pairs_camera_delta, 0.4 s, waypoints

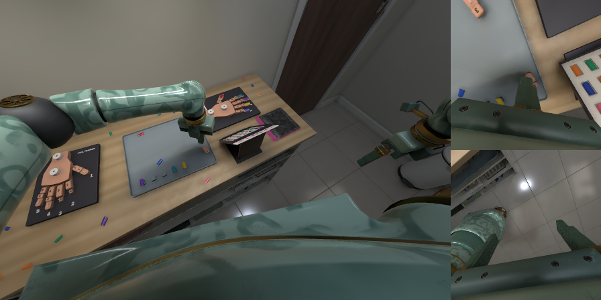R 476 26 464, 0 49 87, 98 -18 10, 110. L -94 -39 582, 0 50 87, 98 15 -8, 0. Base. Camera 548, 0 -49 -87

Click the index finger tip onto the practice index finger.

R: position x=+0 y=+0 z=+0 rotation rx=+0.0 ry=+0.0 rz=+0.0 | L: position x=+2 y=+1 z=+1 rotation rx=+0.5 ry=-24.3 rz=-42.6 | base forward=+0 left=+0 turn_left=+0.0
